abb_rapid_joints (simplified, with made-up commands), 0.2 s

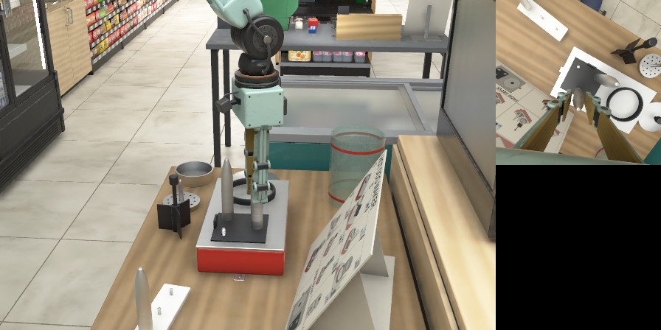R joints 64 40 104 0 36 6, 365 -685 173, 0 0 -100, 94 33 0, 35. Torso joints 151. Camera -834 -767 774, 91 8 -41, 8 -100 -1
MoveAbsJ [64.0,40.1,104.4,0.2,35.6,6.5], v10, fine, tool0;
g_MoveTo 35.1;
Set_torso [151.1];

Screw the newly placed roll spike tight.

MoveAbsJ [64.0,39.9,104.8,0.4,34.9,-14.2], v10, fine, tool0;
